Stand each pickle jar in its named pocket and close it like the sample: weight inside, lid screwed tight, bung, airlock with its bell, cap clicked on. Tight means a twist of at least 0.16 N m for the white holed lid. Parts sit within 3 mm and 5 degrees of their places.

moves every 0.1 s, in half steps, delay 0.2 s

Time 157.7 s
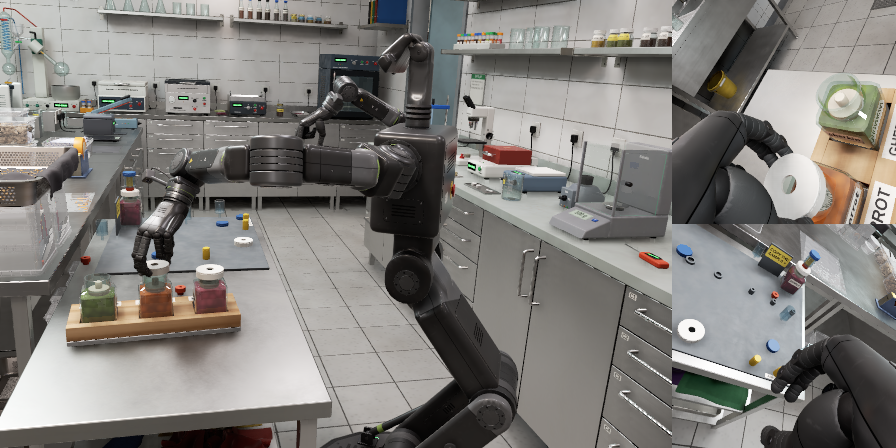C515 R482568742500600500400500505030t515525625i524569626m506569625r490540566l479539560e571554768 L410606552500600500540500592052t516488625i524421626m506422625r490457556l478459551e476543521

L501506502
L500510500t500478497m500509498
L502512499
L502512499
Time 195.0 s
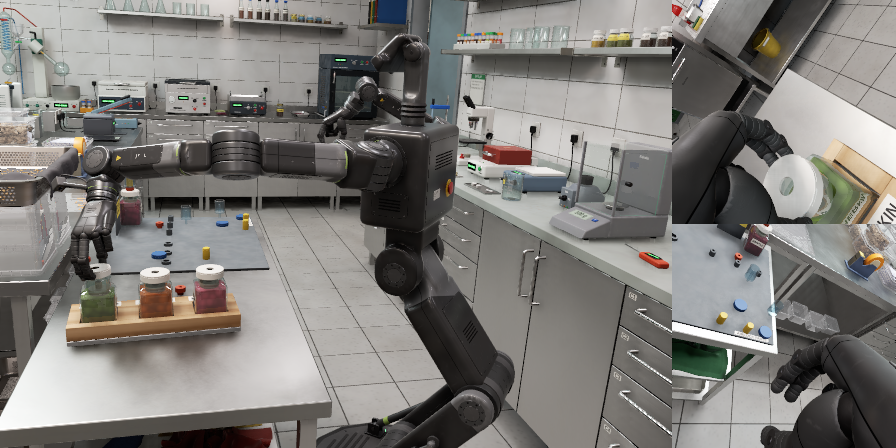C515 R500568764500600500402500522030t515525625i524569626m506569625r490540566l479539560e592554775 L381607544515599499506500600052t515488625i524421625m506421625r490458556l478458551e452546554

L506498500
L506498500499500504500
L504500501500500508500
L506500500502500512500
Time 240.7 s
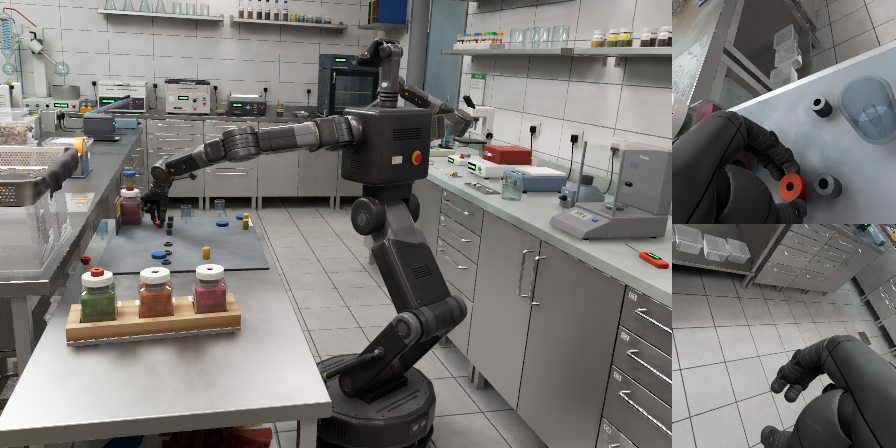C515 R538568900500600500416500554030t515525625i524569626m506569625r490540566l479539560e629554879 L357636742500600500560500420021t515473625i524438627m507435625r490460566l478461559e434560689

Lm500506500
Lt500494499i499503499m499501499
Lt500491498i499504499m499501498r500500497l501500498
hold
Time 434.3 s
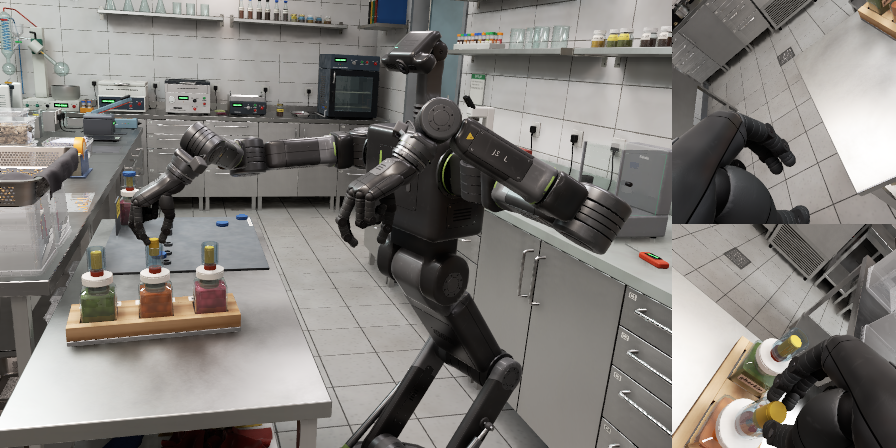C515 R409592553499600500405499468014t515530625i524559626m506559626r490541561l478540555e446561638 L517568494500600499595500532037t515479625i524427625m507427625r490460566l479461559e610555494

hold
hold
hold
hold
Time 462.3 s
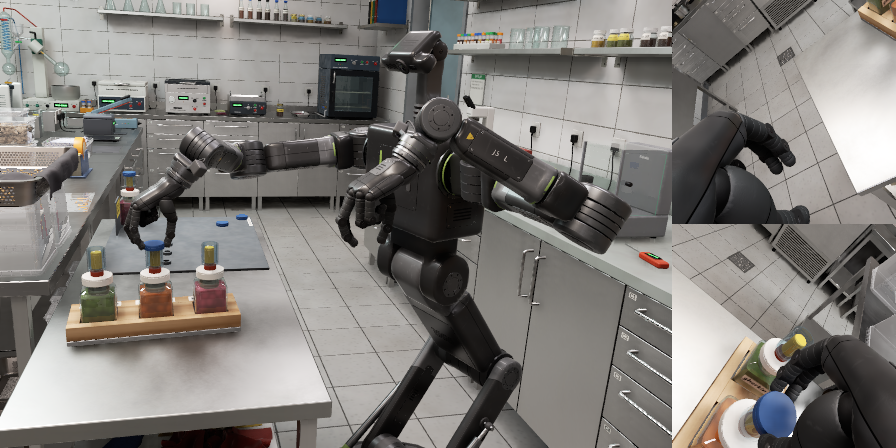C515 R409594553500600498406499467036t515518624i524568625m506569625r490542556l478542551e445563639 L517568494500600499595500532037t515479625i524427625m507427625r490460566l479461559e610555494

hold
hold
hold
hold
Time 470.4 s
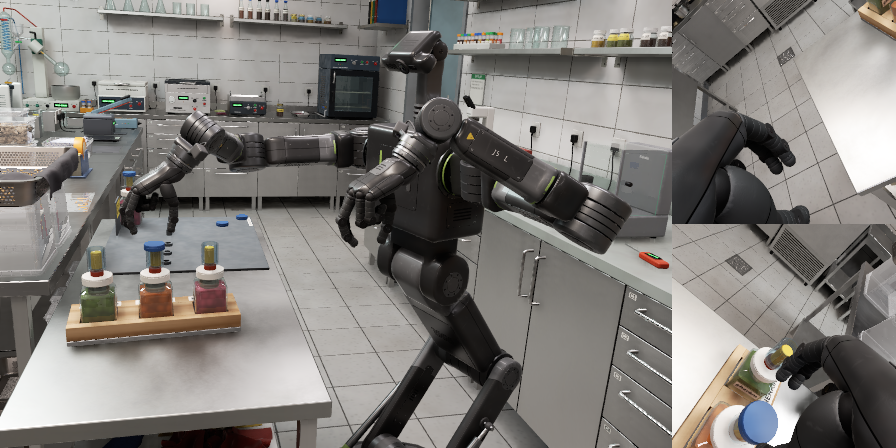C515 R409585553499600498406498467059t515510624i524583625m507584626r490540566l478539559e445558638 L517568494500600499595500532037t515479625i524427625m507427625r490460566l479461559e610555494

hold
hold
hold
hold
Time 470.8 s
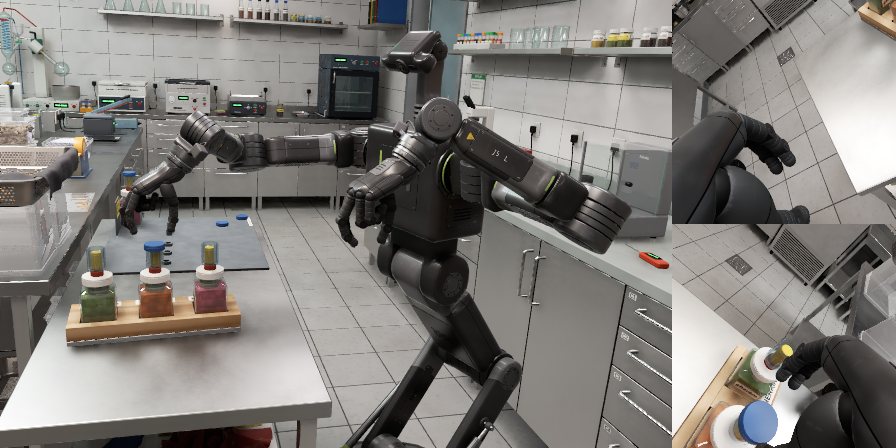C515 R409585553499600498406498467059t515510624i524583625m507584626r490540566l478539559e445558638 L517568494500600499595500532037t515479625i524427625m507427625r490460566l479461559e610555494

hold
hold
hold
hold
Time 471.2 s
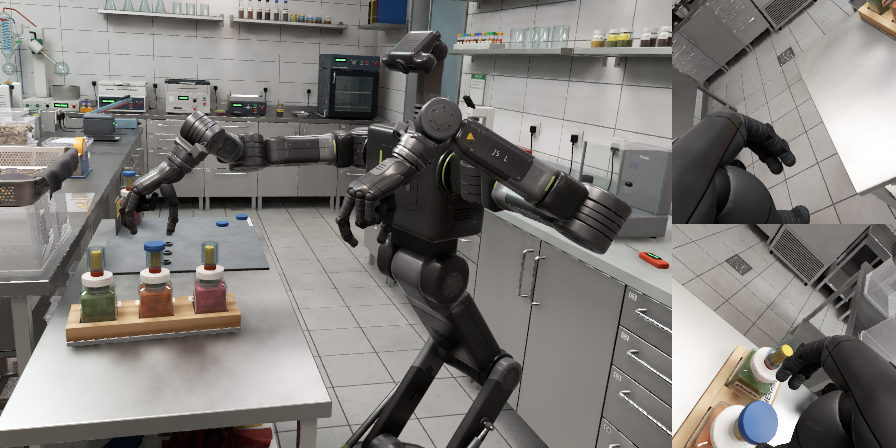C515 R409585553499600498406498467059t515510624i524583625m507584626r490540566l478539559e445558638 L517568494500600499595500532037t515479625i524427625m507427625r490460566l479461559e610555494

hold
hold
hold
hold
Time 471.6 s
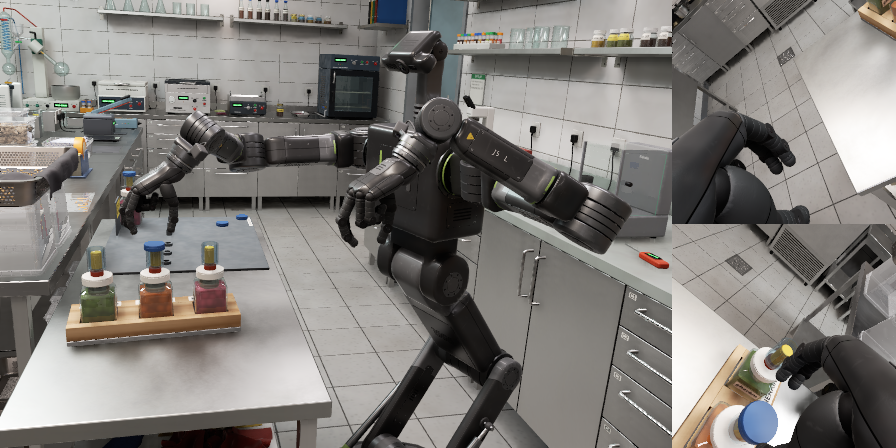C515 R409585553499600498406498467059t515510624i524583625m507584626r490540566l478539559e445558638 L517568494500600499595500532037t515479625i524427625m507427625r490460566l479461559e610555494

hold
hold
hold
hold
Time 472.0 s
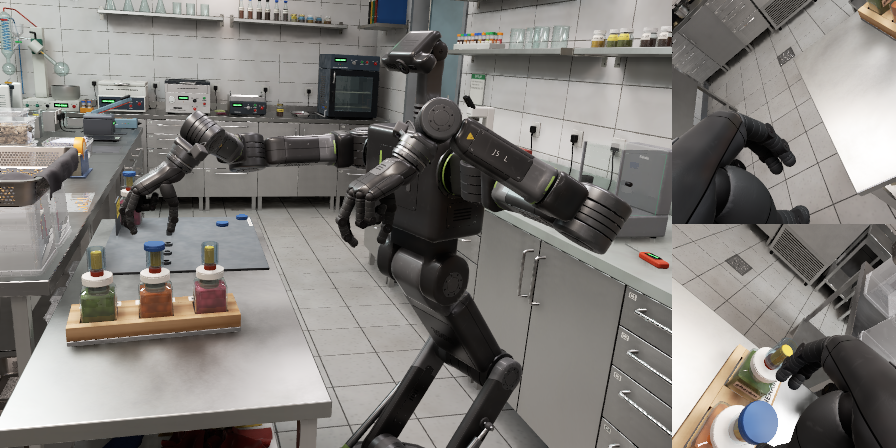C515 R409585553499600498406498467059t515510624i524583625m507584626r490540566l478539559e445558638 L517568494500600499595500532037t515479625i524427625m507427625r490460566l479461559e610555494

hold
hold
hold
hold
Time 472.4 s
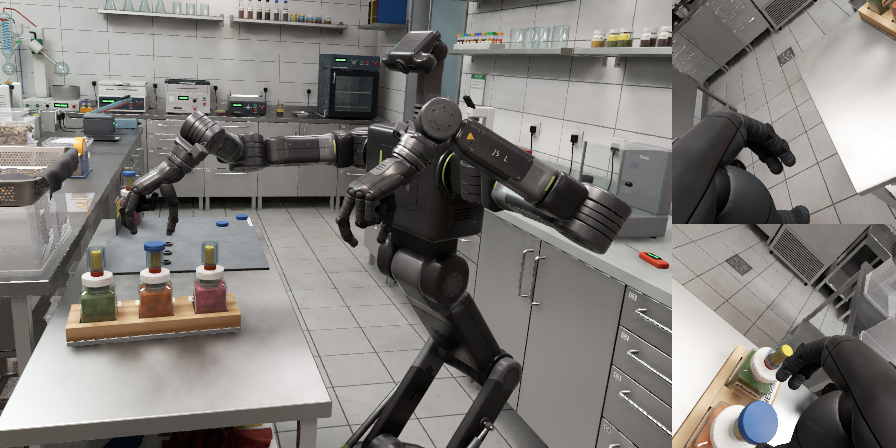C515 R409585553499600498406498467059t515510624i524583625m507584626r490540566l478539559e445558638 L517568494500600499595500532037t515479625i524427625m507427625r490460566l479461559e610555494

hold
hold
hold
hold
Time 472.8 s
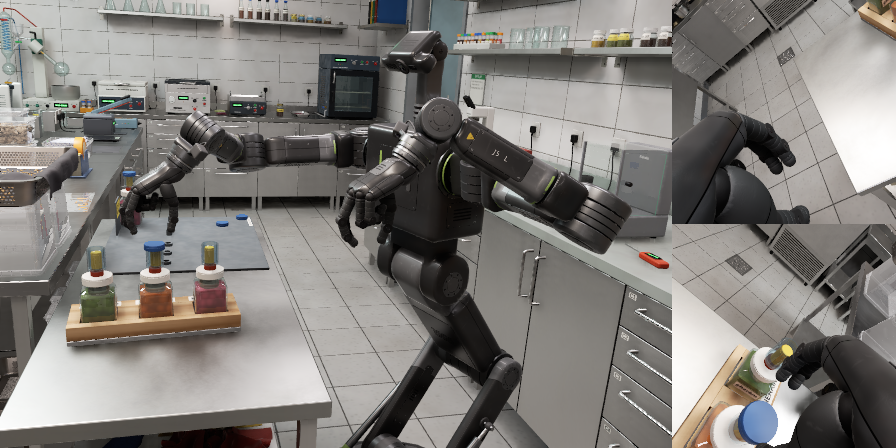C515 R409585553499600498406498467059t515510624i524583625m507584626r490540566l478539559e445558638 L517568494500600499595500532037t515479625i524427625m507427625r490460566l479461559e610555494

hold
hold
hold
hold
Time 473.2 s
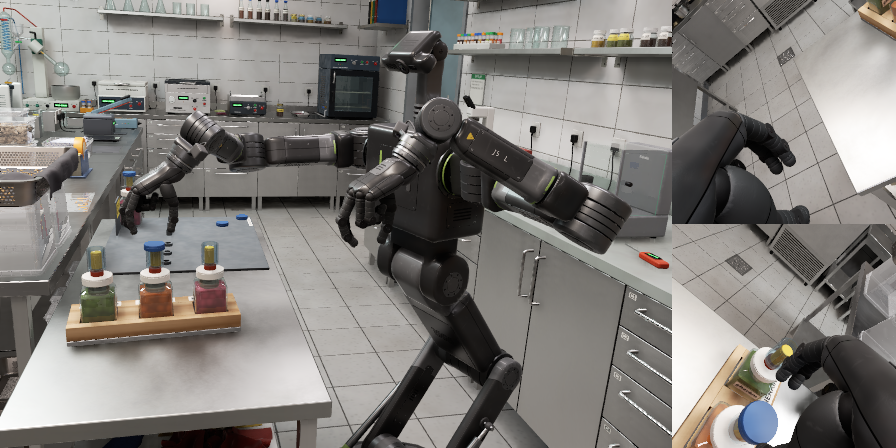C515 R409585553499600498406498467059t515510624i524583625m507584626r490540566l478539559e445558638 L517568494500600499595500532037t515479625i524427625m507427625r490460566l479461559e610555494

hold
hold
hold
hold
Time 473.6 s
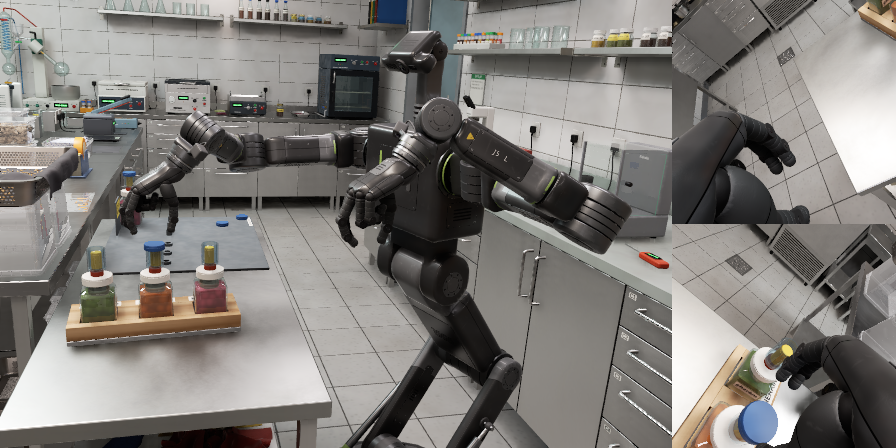C515 R409585553499600498406498467059t515510624i524583625m507584626r490540566l478539559e445558638 L517568494500600499595500532037t515479625i524427625m507427625r490460566l479461559e610555494

hold
hold
hold
hold
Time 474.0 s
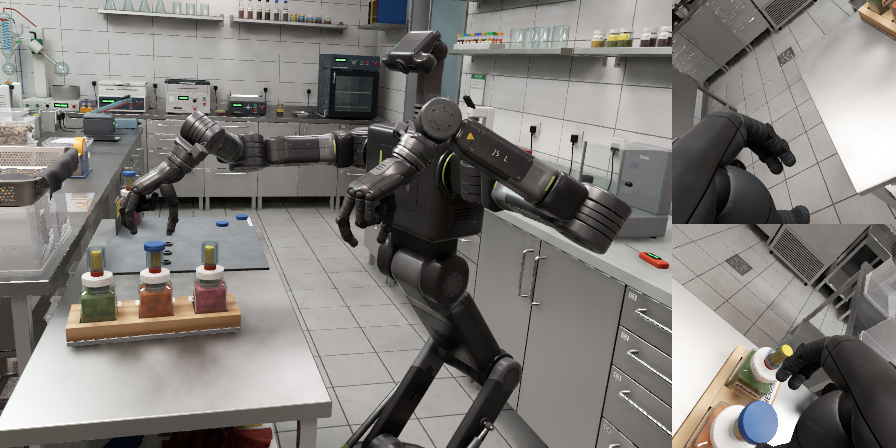C515 R409585553499600498406498467059t515510624i524583625m507584626r490540566l478539559e445558638 L517568494500600499595500532037t515479625i524427625m507427625r490460566l479461559e610555494

hold
hold
hold
hold
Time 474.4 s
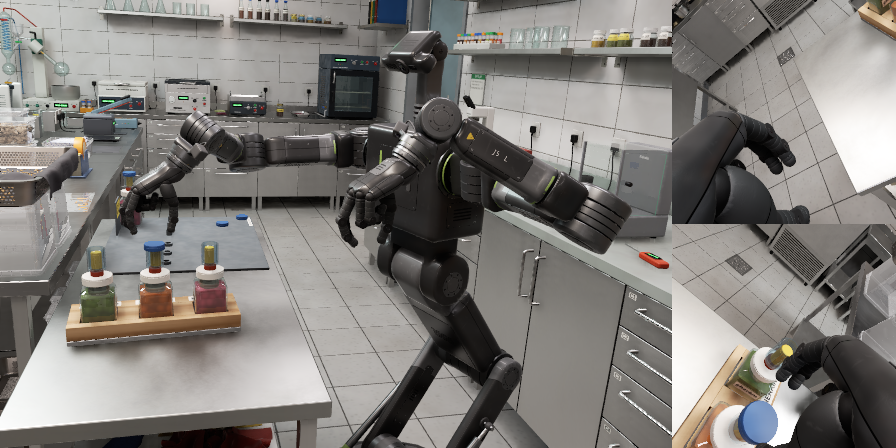C515 R409585553499600498406498467059t515510624i524583625m507584626r490540566l478539559e445558638 L517568494500600499595500532037t515479625i524427625m507427625r490460566l479461559e610555494

hold
hold
hold
hold
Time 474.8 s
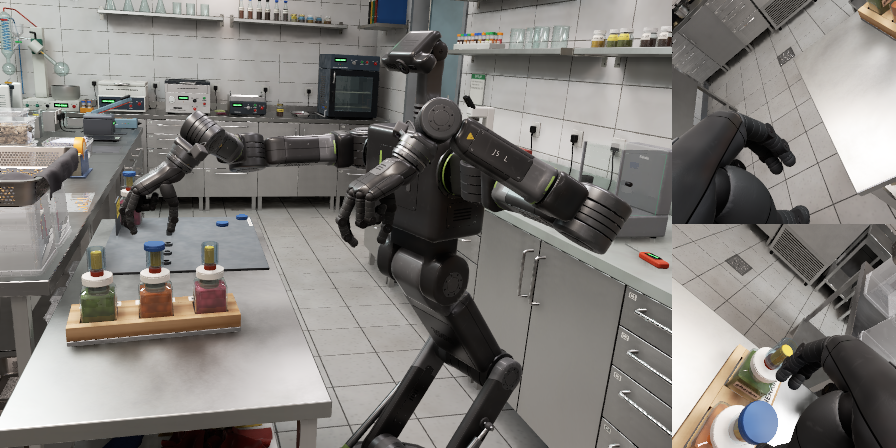C515 R409585553499600498406498467059t515510624i524583625m507584626r490540566l478539559e445558638 L517568494500600499595500532037t515479625i524427625m507427625r490460566l479461559e610555494

hold
hold
hold
hold
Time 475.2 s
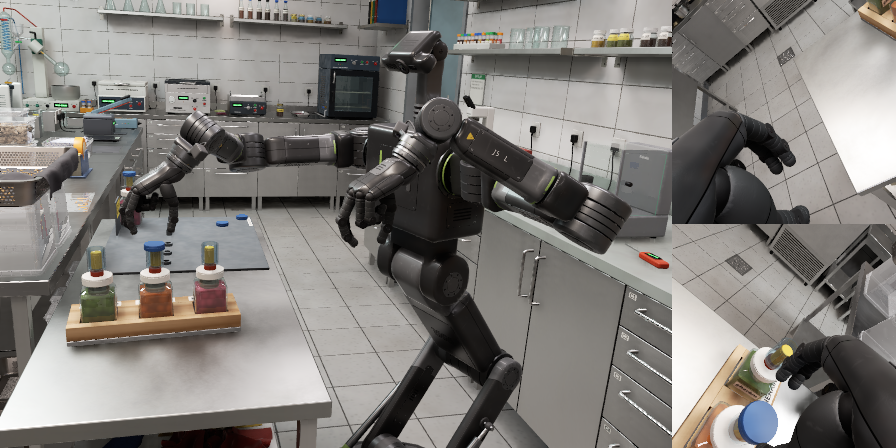C515 R409585553499600498406498467059t515510624i524583625m507584626r490540566l478539559e445558638 L517568494500600499595500532037t515479625i524427625m507427625r490460566l479461559e610555494

hold
hold
hold
hold
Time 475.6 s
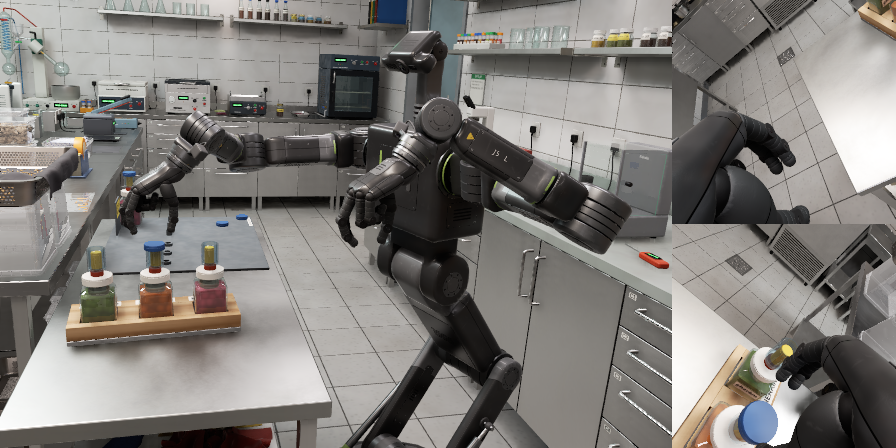C515 R409585553499600498406498467059t515510624i524583625m507584626r490540566l478539559e445558638 L517568494500600499595500532037t515479625i524427625m507427625r490460566l479461559e610555494

hold
hold
hold
hold
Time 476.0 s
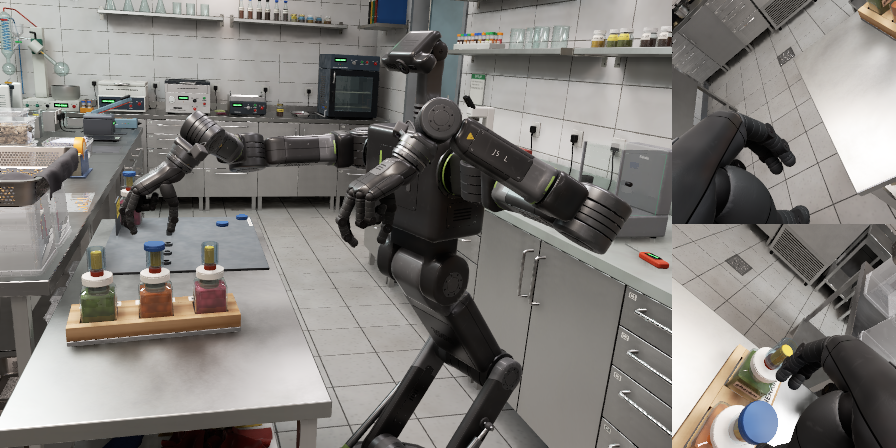C515 R409585553499600498406498467059t515510624i524583625m507584626r490540566l478539559e445558638 L517568494500600499595500532037t515479625i524427625m507427625r490460566l479461559e610555494

hold
hold
hold
hold
hold
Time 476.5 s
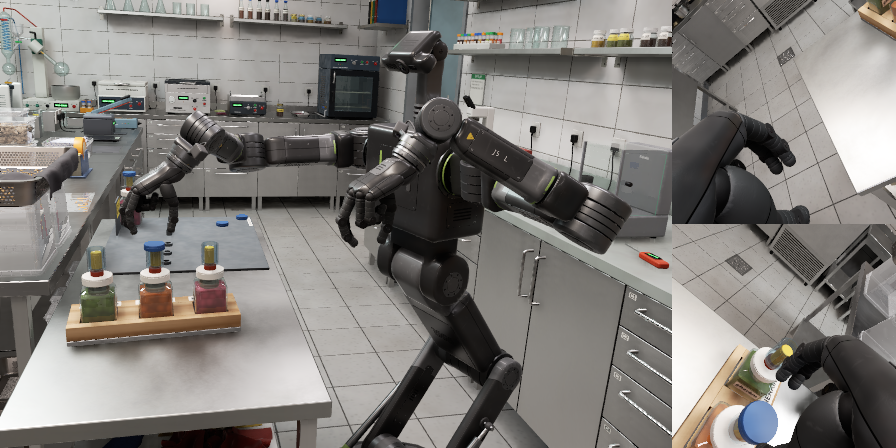C515 R409585553499600498406498467059t515510624i524583625m507584626r490540566l478539559e445558638 L517568494500600499595500532037t515479625i524427625m507427625r490460566l479461559e610555494

hold
hold
hold
hold
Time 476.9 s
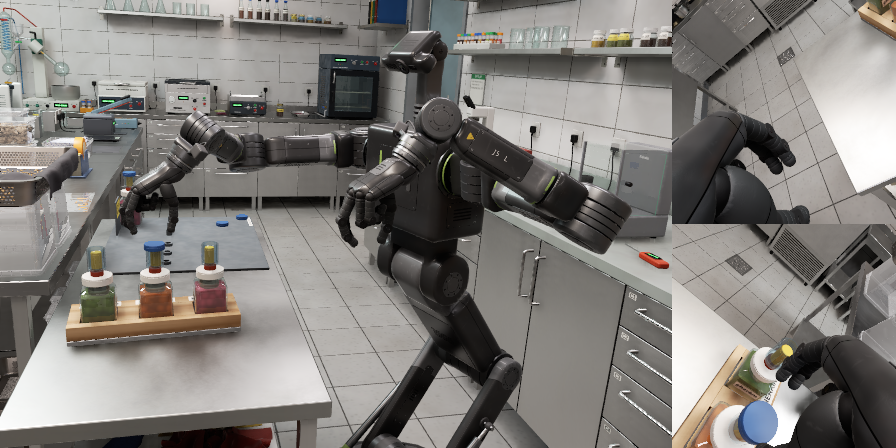C515 R409585553499600498406498467059t515510624i524583625m507584626r490540566l478539559e445558638 L517568494500600499595500532037t515479625i524427625m507427625r490460566l479461559e610555494

hold
hold
hold
hold
hold
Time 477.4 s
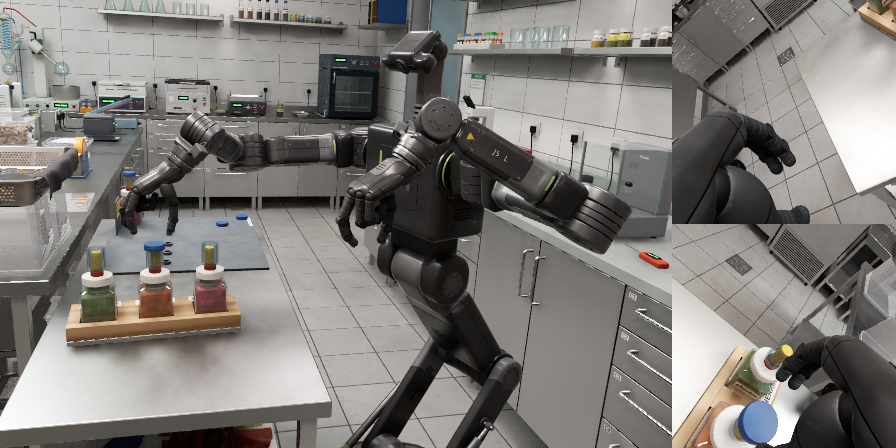C515 R409585553499600498406498467059t515510624i524583625m507584626r490540566l478539559e445558638 L517568494500600499595500532037t515479625i524427625m507427625r490460566l479461559e610555494

hold
hold
hold
hold
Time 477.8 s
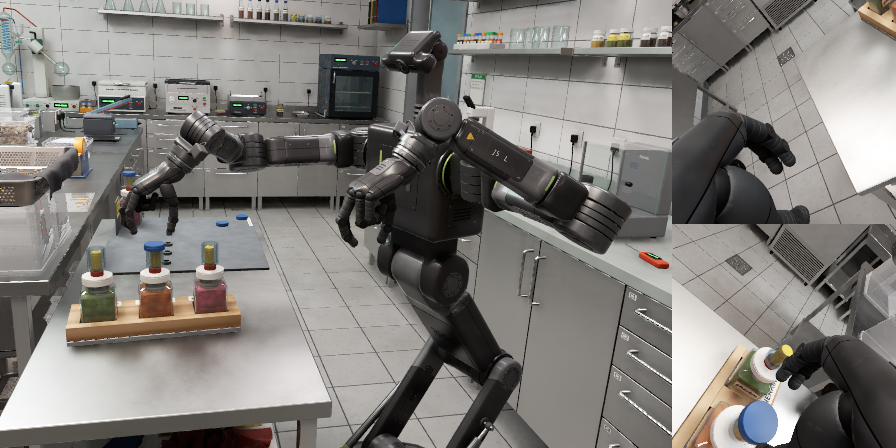C515 R409585553499600498406498467059t515510624i524583625m507584626r490540566l478539559e445558638 L517568494500600499595500532037t515479625i524427625m507427625r490460566l479461559e610555494

hold
hold
hold
hold
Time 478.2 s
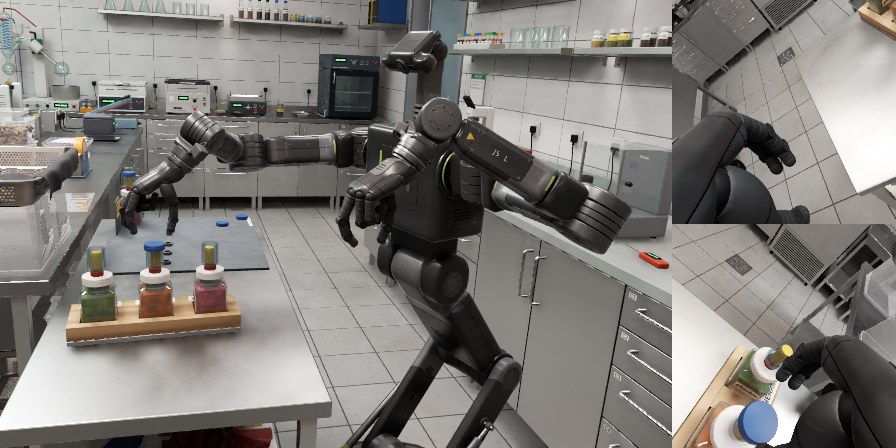C515 R409585553499600498406498467059t515510624i524583625m507584626r490540566l478539559e445558638 L517568494500600499595500532037t515479625i524427625m507427625r490460566l479461559e610555494

hold
hold
hold
hold
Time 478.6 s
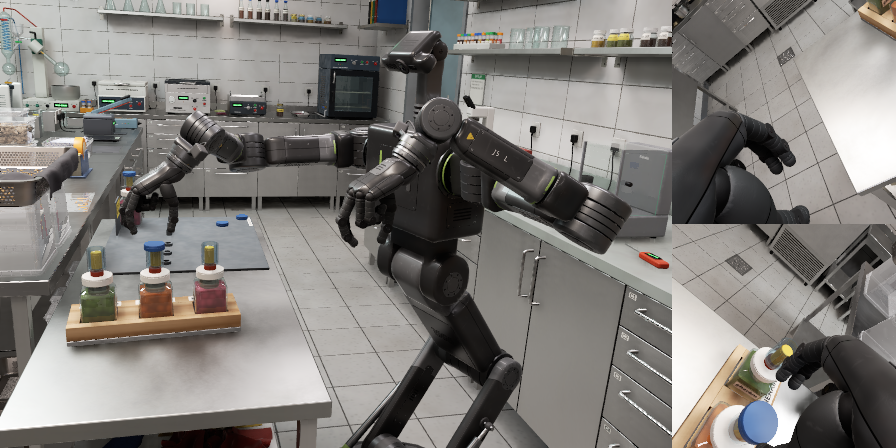C515 R409585553499600498406498467059t515510624i524583625m507584626r490540566l478539559e445558638 L517568494500600499595500532037t515479625i524427625m507427625r490460566l479461559e610555494

hold
hold
hold
hold
hold
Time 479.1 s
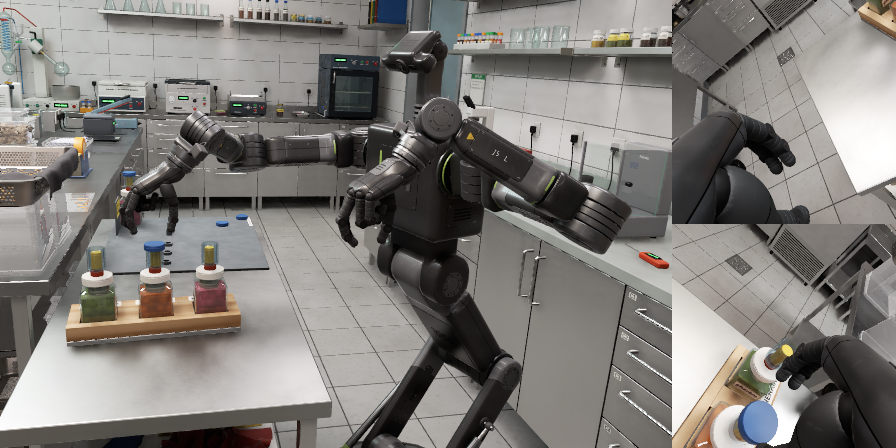C515 R409585553499600498406498467059t515510624i524583625m507584626r490540566l478539559e445558638 L517568494500600499595500532037t515479625i524427625m507427625r490460566l479461559e610555494

hold
hold
hold
hold
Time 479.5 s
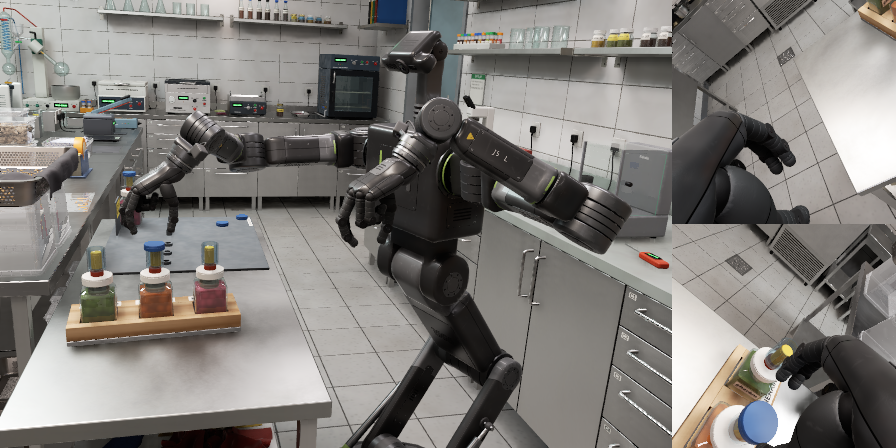C515 R409585553499600498406498467059t515510624i524583625m507584626r490540566l478539559e445558638 L517568494500600499595500532037t515479625i524427625m507427625r490460566l479461559e610555494

hold
hold
hold
hold
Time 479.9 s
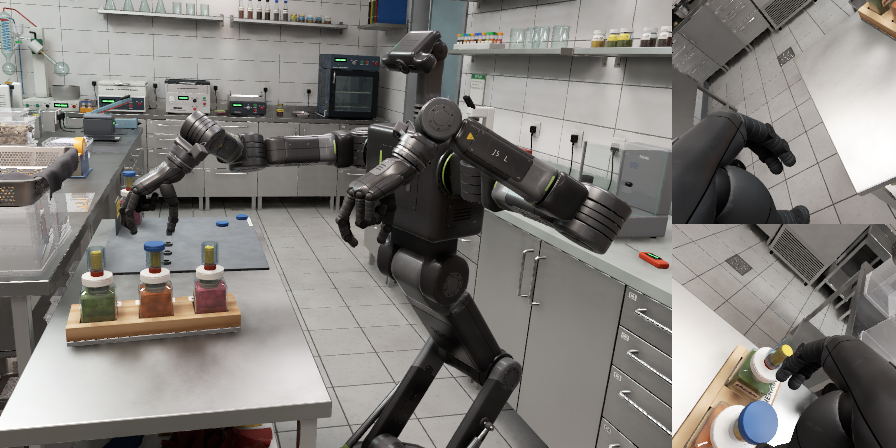C515 R409585553499600498406498467059t515510624i524583625m507584626r490540566l478539559e445558638 L517568494500600499595500532037t515479625i524427625m507427625r490460566l479461559e610555494

hold
hold
hold
hold
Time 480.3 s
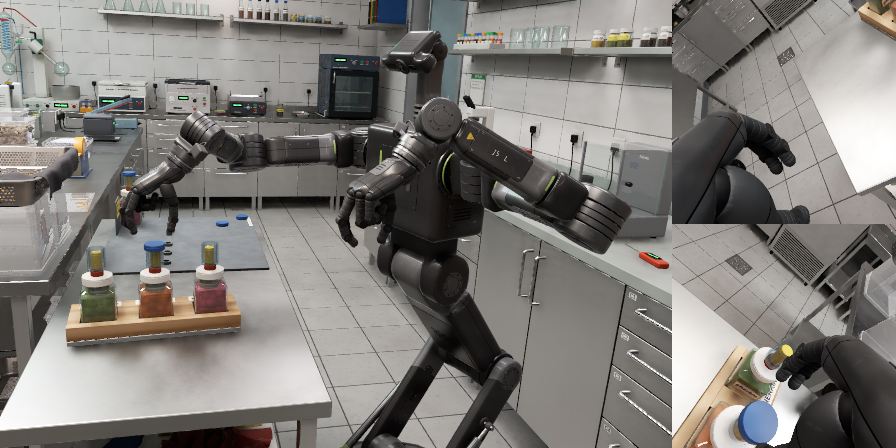C515 R409585553499600498406498467059t515510624i524583625m507584626r490540566l478539559e445558638 L517568494500600499595500532037t515479625i524427625m507427625r490460566l479461559e610555494

hold
hold
hold
hold
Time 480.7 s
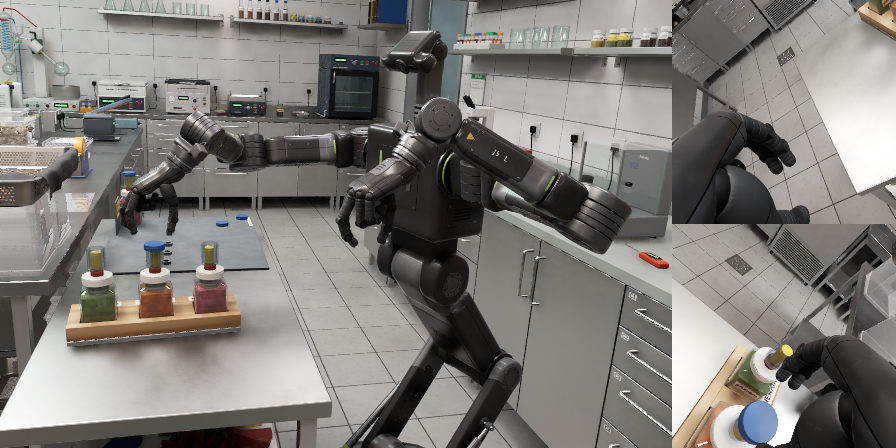C515 R409585553499600498406498467059t515510624i524583625m507584626r490540566l478539559e445558638 L517568494500600499595500532037t515479625i524427625m507427625r490460566l479461559e610555494

hold
hold
hold
hold
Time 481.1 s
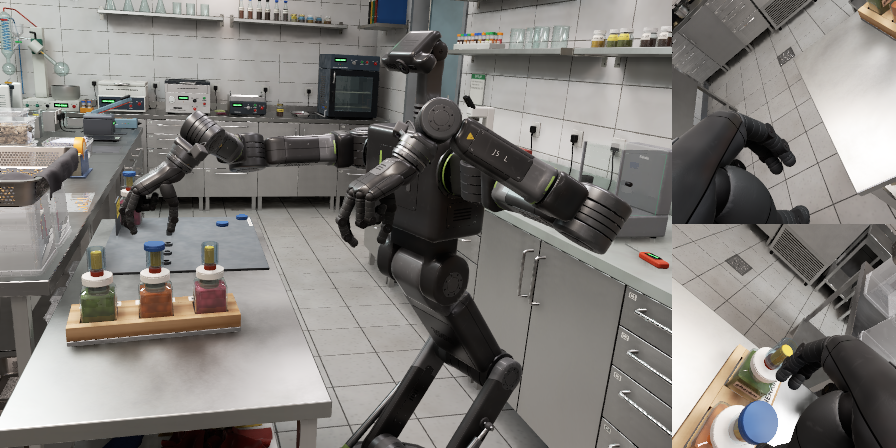C515 R409585553499600498406498467059t515510624i524583625m507584626r490540566l478539559e445558638 L517568494500600499595500532037t515479625i524427625m507427625r490460566l479461559e610555494

hold
hold
hold
hold
